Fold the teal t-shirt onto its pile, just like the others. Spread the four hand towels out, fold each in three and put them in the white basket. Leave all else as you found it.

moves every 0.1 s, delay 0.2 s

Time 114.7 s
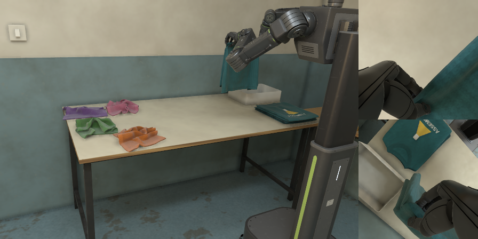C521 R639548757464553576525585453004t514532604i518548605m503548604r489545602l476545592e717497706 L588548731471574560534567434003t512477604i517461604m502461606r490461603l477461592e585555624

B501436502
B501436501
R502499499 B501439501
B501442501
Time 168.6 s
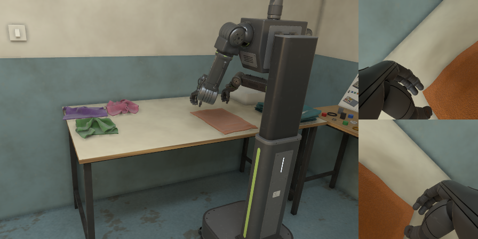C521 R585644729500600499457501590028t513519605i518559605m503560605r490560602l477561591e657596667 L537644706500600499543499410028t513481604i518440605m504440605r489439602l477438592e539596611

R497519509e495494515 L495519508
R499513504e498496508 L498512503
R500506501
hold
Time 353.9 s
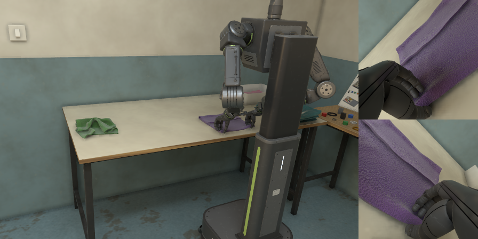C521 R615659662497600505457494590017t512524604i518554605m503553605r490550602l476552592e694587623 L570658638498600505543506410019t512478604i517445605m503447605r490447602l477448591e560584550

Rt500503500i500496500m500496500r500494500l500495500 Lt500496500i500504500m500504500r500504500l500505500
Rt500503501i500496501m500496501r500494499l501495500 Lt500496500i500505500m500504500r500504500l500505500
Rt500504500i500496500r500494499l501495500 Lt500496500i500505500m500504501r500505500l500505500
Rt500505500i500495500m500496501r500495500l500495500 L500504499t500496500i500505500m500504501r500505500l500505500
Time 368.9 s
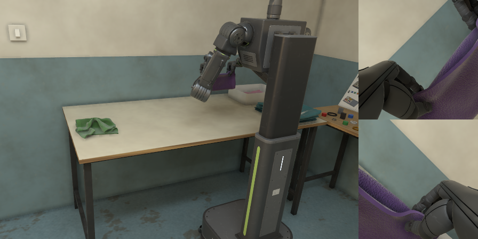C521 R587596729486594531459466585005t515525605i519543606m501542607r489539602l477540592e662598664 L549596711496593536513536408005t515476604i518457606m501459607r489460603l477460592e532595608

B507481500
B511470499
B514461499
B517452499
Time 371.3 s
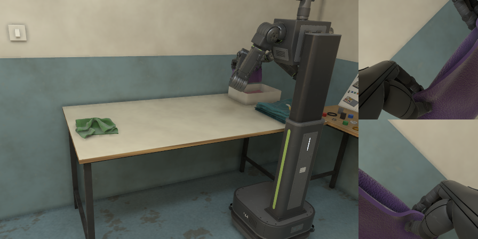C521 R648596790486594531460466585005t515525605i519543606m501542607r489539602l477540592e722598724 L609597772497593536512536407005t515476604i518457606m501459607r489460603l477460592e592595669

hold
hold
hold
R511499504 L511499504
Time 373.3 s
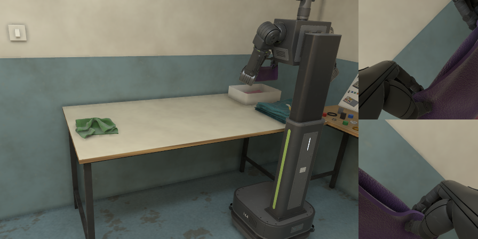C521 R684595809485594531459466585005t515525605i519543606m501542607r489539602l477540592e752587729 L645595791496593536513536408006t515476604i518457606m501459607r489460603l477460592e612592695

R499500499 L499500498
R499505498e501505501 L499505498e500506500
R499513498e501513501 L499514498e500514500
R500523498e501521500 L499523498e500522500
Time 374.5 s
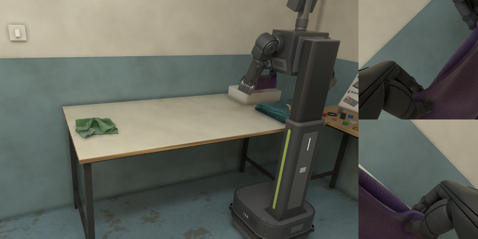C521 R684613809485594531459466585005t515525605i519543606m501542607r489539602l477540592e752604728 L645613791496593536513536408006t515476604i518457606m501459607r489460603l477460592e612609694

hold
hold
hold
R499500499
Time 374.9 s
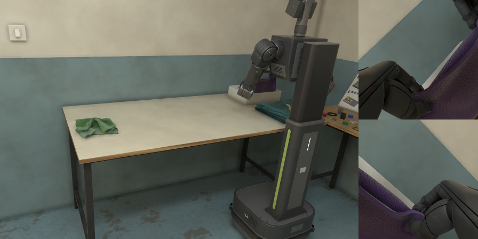C521 R684617809485594531459466585005t515525605i519543606m501542607r489539602l477540592e752610729 L645618791496593536513536408006t515476604i518457606m501459607r489460603l477460592e612615695

hold
hold
R499502502500500500500 L499502502499499501500e498497505
R498504505499500500500 L498504505498498501500e496494509
R497508509498500499500 L497507509497497501500e493491515
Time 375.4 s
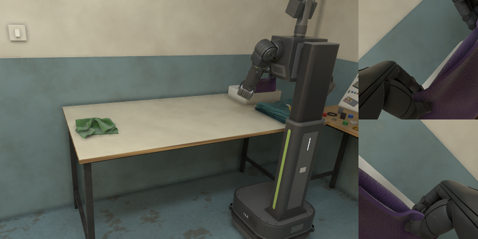C521 R684618809485594531459466585005t515525605i519543606m501542607r489539602l477540592e752610729 L645618791496593536513536408006t515476604i518457606m501459607r489460603l477460592e611614695

R496511513497500499500 L496511512496496500500e491488518
R495513515496500498500 L494513515495496500500e490486520
R493513517496500498500 L493514517495496500500e494486520
R492514518496500498500 L492514518495496500500e495485520
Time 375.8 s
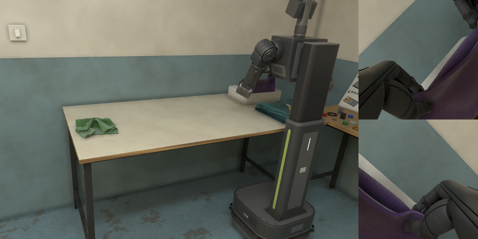C521 R683621813486595528459469586005t515525605i519543606m501542607r489539602l477540592e750610732 L645621794494594532516533407006t515477604i518457606m501459607r489460603l477460592e609611700

R492515519496500498500 L491515519495496500500e495483521
R491516520496500498500 L491516520495496500500e494481522
R491516521497500498500 L490516521495496500500e495479523
R491516520497500498500 L490516520495496499500e496479522
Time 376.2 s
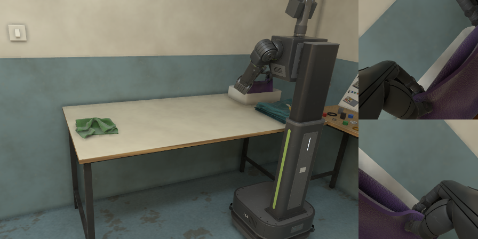C521 R680626819488597523458474587005t515525605i519543606m501542607r489539602l477540592e745610737 L642626800493596526520527406006t515477605i518457606m501459607r489460603l477460592e607606707

R491516519497500499500 L490516519495496499500e497479521
R491516517496500499500 L491517517496496499500e498480520
R492516516497500498500 L491517516496497499500e499480519
R492516515497500498500 L492517515497497499500e501481518
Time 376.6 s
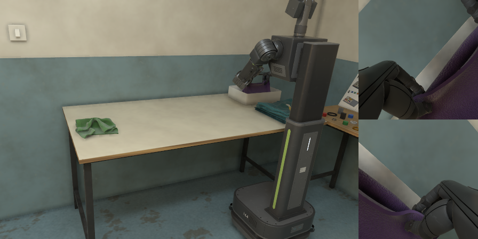C521 R677632825490598519457479588005t515524605i519543606m501541607r489539602l477540592e740609742 L639631807492598520524521405006t515477605i518458606m501459607r489460603l477460592e606599713

R492516515497500498500 L492516514497497499500e503481517
R493517514 L493516513497497499500e506482516
R494517512497500499500 L493516512497498499500e508482515
R495514509498500499500 L494514510497498499500e508484512
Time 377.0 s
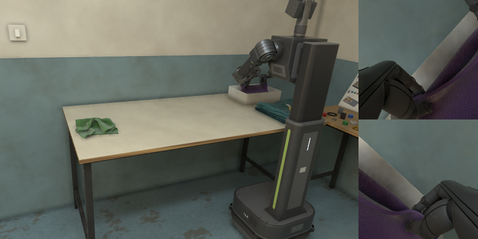C521 R675637831492599515457483589005t515524605i519542606m501541607r489539602l477540592e734609746 L637637812492598516528517405006t514477605i518458605m501459607r489460603l477460592e606593719

R496510507 L495511507e507488509
R498506503 L497506503499499499500
hold
hold
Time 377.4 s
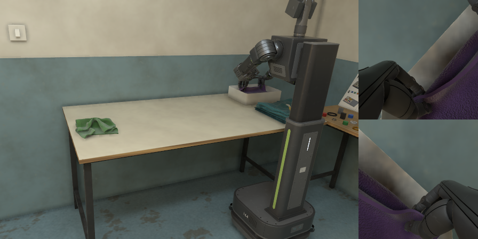C521 R673642834493599513457486589005t515524605i519542606m501541607r489539602l477540592e731608748 L635642816493599513530514406006t514477605i518458605m501459607r489460603l477460592e608589722

hold
Rt501528489i497484492 L499500499t501475491i498515493
R499499500499500499500t500518494i499493497m502498498r499506501l498506501 Lt500483495i499506497m502501497r499494501l497493501e501495503
R499500500t498500499i500514502m501514500r499517502l497517502 L499500499499500499500t499500499i500486502m501485500r499483501l497481502
R499500500498500499500t498487500i500524501m501524499r500526500l500527501 Lt498511500i500475501m500474500r498471501l500475501e499492505
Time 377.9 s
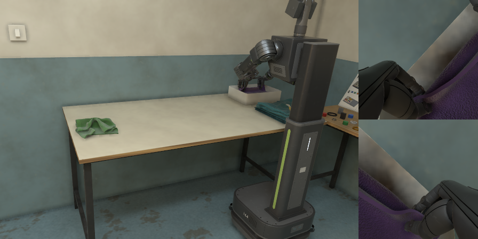C521 R673643834493599513457486589005t515524605i519542606m501541607r489539602l477540592e731608748 L635643816494599513530514406006t515478605i518458605m501459607r489460603l477460592e608589722

Rt497484500i499523499m501523498r501522499 L500500499498500499500t498514500i500474500m501480499r501481499l501480499
R500500499498500499500t498485499i498516497 Lt498513500i500484498
Rt499494499i499506498r501506499l502506498 L500500499498500499500t499506500i500495499m501494499r502495498l502494498e501493505
R499500499498500499500t500499500 Lt500501500i500500499l501495499e500492505
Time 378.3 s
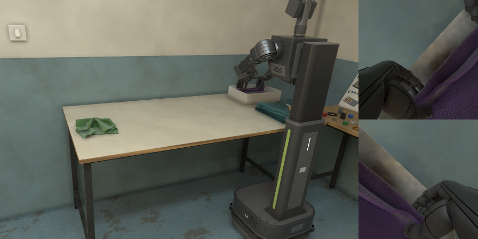C521 R673643835495599511457488589040t513513605i518566606m503565606r489565603l476566593e730607749 L634643816494599511530512405040t513487605i518433607m502435606r489435603l476435593e608587723

L499499499499500499500
L499499499499500499500r500499500e501492505
R499499499499500500500l500501500 L499500499499500499500e501493504
R500499499 L500499499499500499500e501493505
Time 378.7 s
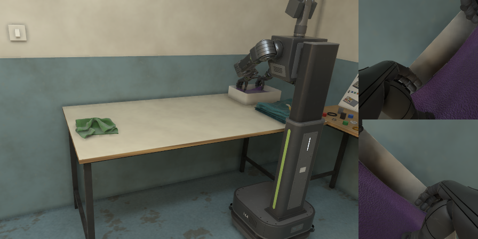C521 R673643835495599509457490590047t512510605i518569605m503569605r490569602l477570592e730607750 L635643816495599510530511405046t512490604i518431605m503431606r490431602l477429592e608585725

hold
L499499498
L499499498
R499499499500501499500
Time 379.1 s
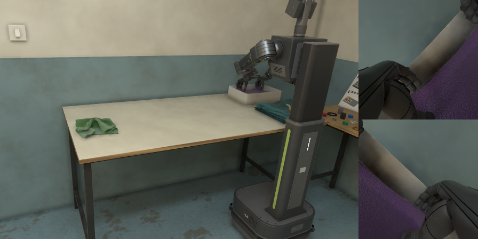C521 R673643835495600508457491590047t512510605i518569605m503569605r490569602l477571592e730607750 L635643817496600508530509405046t512490604i518431605m503431606r490431602l477429592e607583726

hold
hold
R500499498500500500500
hold
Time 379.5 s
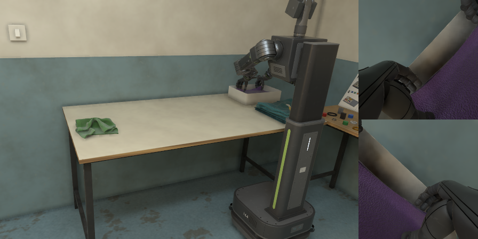C521 R673643835496600508457491590047t512510605i518569605m503569605r490569602l477571592e729607750 L634643816496600508530509405046t512490604i518431605m503431606r490431602l477429592e607583726

hold
L499498497
hold
hold
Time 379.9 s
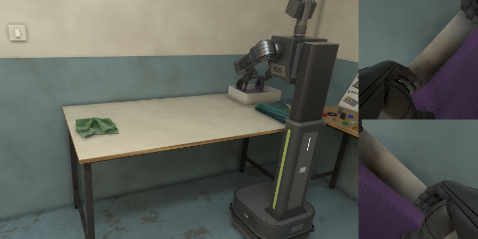C521 R673643835496600508457491590047t512510605i518569605m503569605r490569602l477571592e729607750 L635643816496600508530509405046t512490604i518431605m503431606r490431602l477429592e607583726

hold
hold
R500495499 L499496499
R500491499 L499491498
R500484499501500500500 L500484498
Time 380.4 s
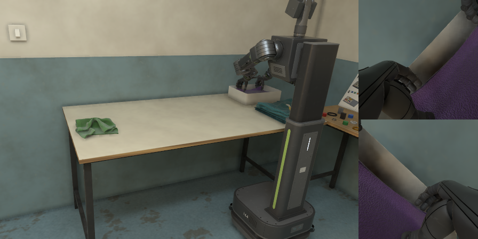C521 R673643835496600508457491590047t512510605i518569605m503569605r490569602l477571592e730607750 L634643816496600508530509405046t512490604i518431605m503431606r490431602l477429592e606583725

R499478498 L500478498501500501500
R500471497502500501500 L501471497502501501500
R501466494502500501500 L501466494502501501500e483484503
R504460487503500501500 L503460487503503502500e475479503
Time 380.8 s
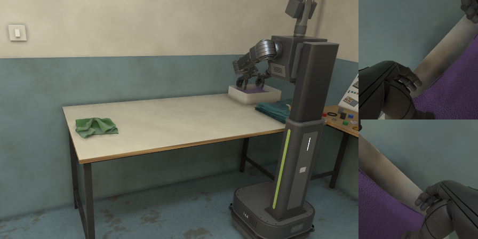C521 R673637835496600509457490590047t512510605i518569605m503569605r490569602l477571592e730606751 L634637816495599509530510405046t512490604i518431605m503431606r490431602l477429592e604582726

R506456480503500501500 L506456480503505502500e471478501
R509456472 L508457472502506502500e470481498
R511458466e527493496 L510459465500506501500e471483496
R512464455499500500500e540484498 L512464455498506500500e471477496
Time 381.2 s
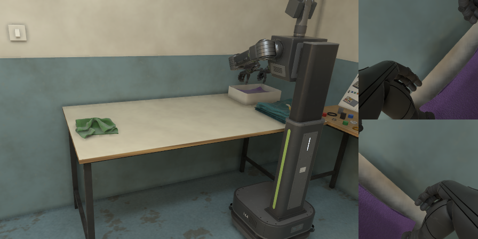C521 R675624830494599512457487590047t512510605i518569605m503569605r490569602l477571592e735605750 L636624811494599513526514404046t512490604i518431605m503431606r490431602l477429592e595575726

R513469448497500499500e550474500 L514468448496505499500e471467498
R512476448496499498500e550468502 L513475448496504499500e475461500
R510483454495499498500e542467503 L510483454495503499500e482461501
R507491469e527476503 L505491469e489472501
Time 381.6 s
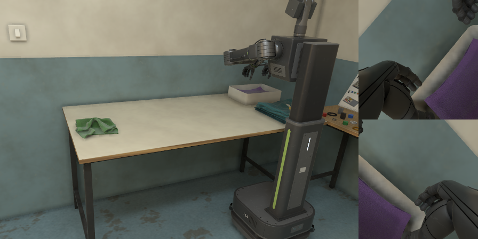C521 R679613816495599511457488590047t512510605i518569605m503569605r490569602l477571592e750599749 L641613797495599511520512403046t512490604i518431605m503431606r490431602l477429592e585566725

R503496483e514486502 L502496483
hold
hold
hold
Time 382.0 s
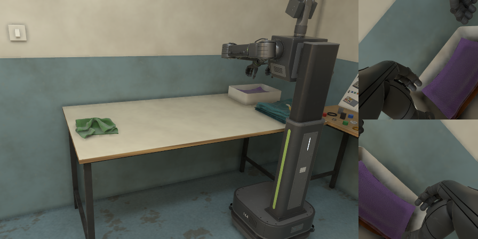C521 R681611808496600508457491590047t512510605i518569605m503569605r490569602l477571592e757593750 L642611789495600508519509402046t512490604i518431605m503431606r490431602l477429592e583559725

hold
hold
R499499498
R499498498
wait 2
R499499498
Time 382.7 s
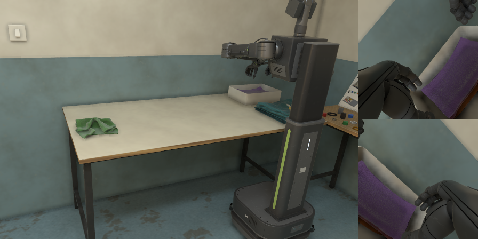C521 R681611808496600508457491590047t512510605i518569605m503569605r490569602l477571592e757593750 L642611789496600508519509402046t512490604i518431605m503431606r490431602l477429592e583559725

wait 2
R495499495500499500500t500505499i500495500m500495500r500495500l500495500e499499503 L490499492t500495500i500505500m500506500r500505500l500505500e490493496
R489498491500498500500t500505499e498497506 L479498485e479483490
R482497486501496500500t500505500i500495500m500495500l500496500e496494509 L464497475t500499500i500501500m500501500e467477482
R476496482501494500500t500506500i500497500m500499500l500498500e494492512 L455497469t500493499i500503500m500501499e459480473
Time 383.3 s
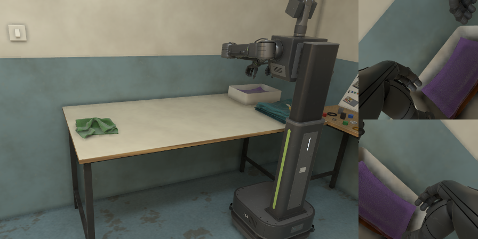C521 R680611807496600508456491590042t512512604i518567605m503566605r490566602l477568592e756592751 L641611788496600508519509402041t513488605i518434605m503434606r490433602l477432592e580557724

R472497479501493499500t500501500i500499500m500499500e493490515 L449497465t500499500i500502500m500501500e454487465
R470497477500492499500t500504500i500498500m500498500e493488517 L448498463t500496500i500503500m500503500e454492459
R469498476500492499500t500498500i500500501m500499500e490486519 L448498462t500501500i500501500m500501500e455494454
R468498474500491500500e487486519 L449498462t500501500e458494451
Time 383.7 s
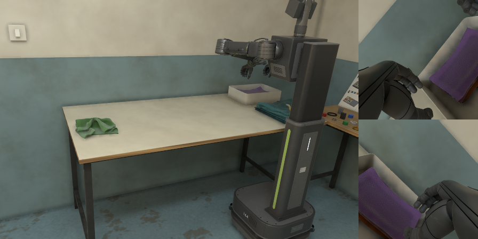C521 R673610802496600508451491587034t513517604i518563605m503564605r490564602l477565592e754590755 L627610779496600509519509402034t513484604i518437605m503436605r490436602l477434592e566552714

R466499473500491500500i500501500m500501500e484487520 L449498462i500499500e461494447
R465499472500490500500e481488520 L449499461e464495443
R464499471500490499500e477489521 L449500461e467495439
R463499469500490499500e474489521 L449500461e472496436
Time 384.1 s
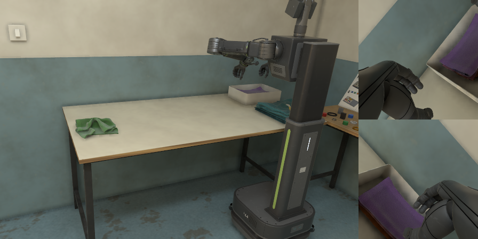C521 R662610794496600508443491581035t512515604i518563605m503563605r490564602l477565592e750585761 L611610767496600509519509402034t513484604i518437605m503437605r490436602l477434592e553550697

R462500468500490499500e471488522 L450501461e476496434
R461500467500490499500e468487522 L451501462
R460502465500489499500e464484522 L451502461499499500500
R458503463500489499500e459482522 L451503461
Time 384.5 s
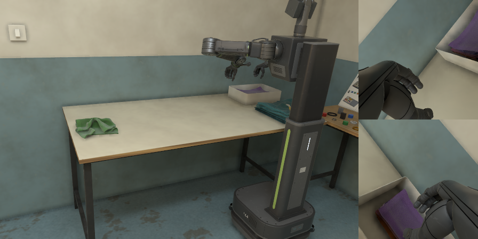C521 R650610784496600508434492574036t512515604i518563605m503563605r490564602l477565592e741582768 L594610754496600508519509402035t512484604i518437605m503437605r490436602l477434592e545549675

R457504461499488499500e455477522 L452505461499499499500
R455505460499488499500e451474521 L452506461499498499500
R454506458499487499500e446471518 L453507460
R453507456499487499500e440469514 L453507460499498500500
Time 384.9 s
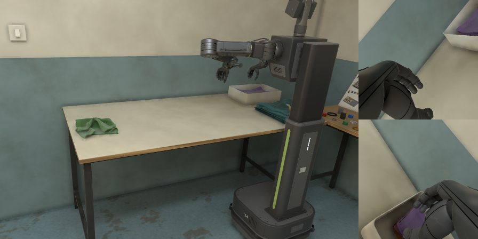C521 R636611772497600507425493565036t512515604i518563605m503563605r490564602l477565592e726575775 L579611741496600508519508402035t512484604i518437605m503437605r490436602l477434592e544549652

R452508454499486499500e436467509 L454508459498498500500
R452508455499486499500e436468504 L455508461498497500500
R458508460499488499500e443477498 L461508466
R467506468499491499500e455489494 L470506473499498499500
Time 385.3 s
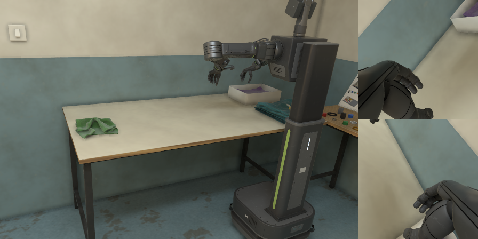C521 R620614757497600506416494554036t512515604i518563605m503563605r490564602l477565592e706565778 L563614728497600506522507403035t512484604i518437605m503437605r490436602l477434592e548549632

R480503480499494500500 L482503483
R491501490
L499500497
hold
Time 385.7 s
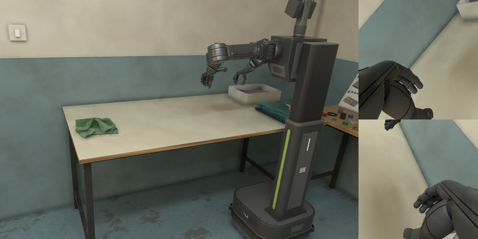C521 R610616747498600505411496545036t512515604i518563605m503563605r490564602l477565592e695562777 L554616720498600505524506403035t512484604i518437605m503437605r490436602l477434592e552550624

hold
hold
hold
hold
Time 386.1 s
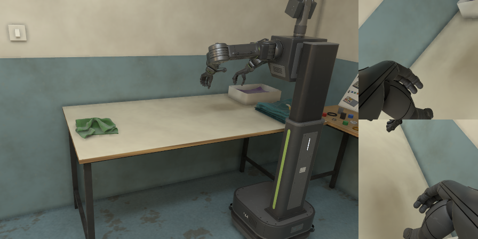C521 R609616747498600505410496544036t512515604i518563605m503563605r490564602l477565592e695562777 L553616720498600505524505403035t512484604i518437605m503437605r490436602l477434592e552550624

R503500501 L503499501
hold
hold
hold
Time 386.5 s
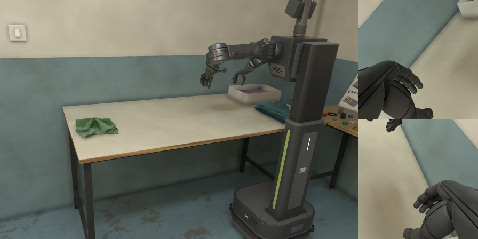C521 R610616747498600505410496544036t512515604i518563605m503563605r490564602l477565592e695562777 L554616720498600505524505403035t512484604i518437605m503437605r490436602l477434592e552550624

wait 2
B500502500
B500506500
B499511500
B499516500
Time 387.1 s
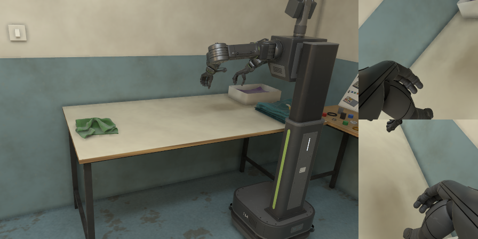C521 R609616747497600505410496544036t512515604i518563605m503563605r490564602l477565592e694562776 L553616720498600505524505403035t512484604i518437605m503437605r490436602l477434592e551550624

B498520500
B498525500
B498529500
B498533500
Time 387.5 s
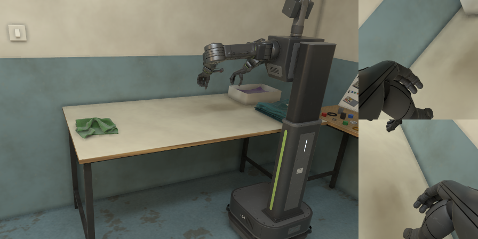C521 R602616743498600505410496544036t512515604i518563605m503563605r490564602l477565592e687562772 L546616715498600505524505403035t512484604i518437605m503437605r490436602l477434592e544550619

B498537500
B497541500
B497544500
B497547500
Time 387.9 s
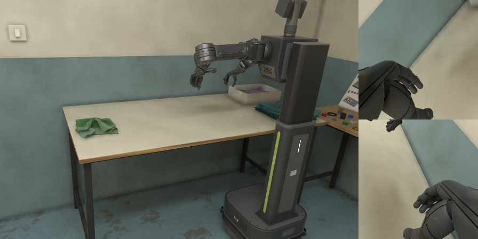C521 R589616735497600505410496544036t512515604i518563605m503563605r490564602l477565592e674562765 L532616708498600505524505403035t512484604i518437605m503437605r490436602l477434592e530550612

B497551500
B496554500
B496556500
B496559500
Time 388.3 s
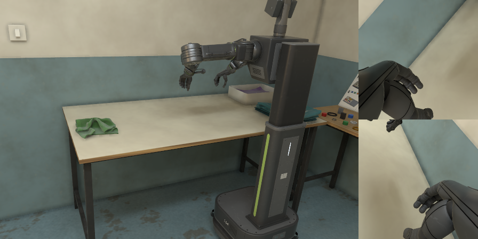C521 R570616725498600505410496544036t512515604i518563605m503563605r490564602l477565592e655562754 L514616698498600505524505403035t512484604i518437605m503437605r490436602l477434592e512550602

B496561500
B495563500
B495564501
B495566501
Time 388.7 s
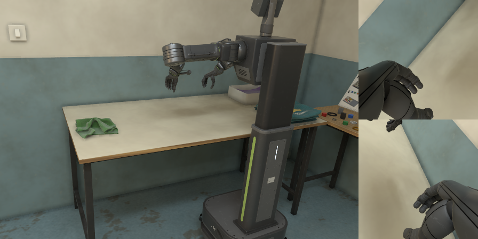C521 R547616712498600505410496544036t512515604i518563605m503563605r490564602l477565592e633562742 L491616685498600505524505403035t512484604i518437605m503437605r490436602l477434592e490550589

B496567500
B496567500
B495568500
B495568500
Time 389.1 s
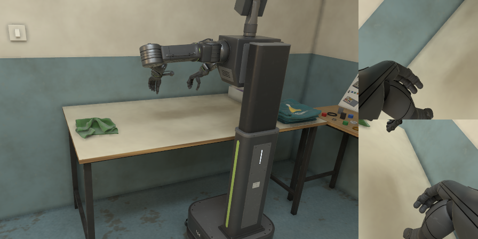C521 R523616698498600505410496544036t512515604i518563605m503563605r490564602l477565592e608562728 L467616671498600505524505403035t512484604i518437605m503437605r490436602l477434592e465550575

L502499499 B495567500
B496566500
B496566500
B496565500
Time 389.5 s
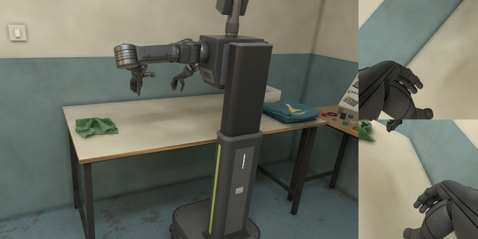C521 R498616684498600505410496544036t512515604i518563605m503563605r490564602l477565592e583562714 L442616657498600505524506403035t512484604i518437605m503437605r490436602l477434592e440550561

B495563500
B495561500
B496559500
B496557500
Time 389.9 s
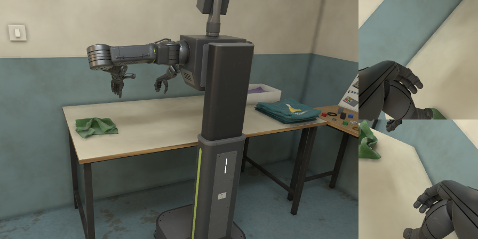C521 R474616671498600505410496544036t512515604i518563605m503563605r490564602l477565592e560562700 L418616643498600505524505403035t512484604i518437605m503437605r490436602l477434592e417550548

B496554500
B496551500
B497548500
B497544500
